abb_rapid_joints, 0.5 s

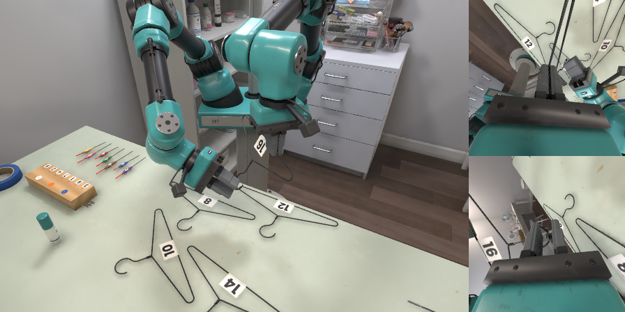R joints -4 52 77 57 47 -37, 738 -50 932, 25 84 -48, 12 -51 -85, 20. L joints -23 52 62 -19 75 49, 745 46 1057, 1 0 -100, 34 -94 0, 2. Camera 1274 3 1409, -81 -6 -58, -6 100 -2
T_ROB_R: MoveAbsJ [-3.7,51.8,76.9,57.2,46.7,-37.4], vmax, fine, tool0;
T_ROB_R: g_MoveTo 19.5;
T_ROB_L: MoveAbsJ [-23.0,51.9,62.0,-19.2,74.7,49.3], vmax, fine, tool0;
T_ROB_L: g_MoveTo 1.5;

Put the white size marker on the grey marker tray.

T_ROB_R: MoveAbsJ [-3.5,51.9,77.0,57.9,46.8,-38.4], vmax, fine, tool0;
T_ROB_R: g_MoveTo 8.5;
T_ROB_L: MoveAbsJ [-23.0,51.9,61.9,-19.2,74.8,49.3], vmax, fine, tool0;
T_ROB_L: g_MoveTo 0.0;
